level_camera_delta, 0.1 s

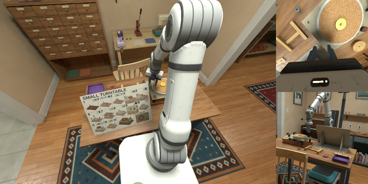R 112 570 536, -1 100 1, 94 1 -34, 36. Base. Head -11 51. Camera 1546, 0 78 62, 100 0 0

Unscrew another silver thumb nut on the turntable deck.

R513488457499512499500 B500500500
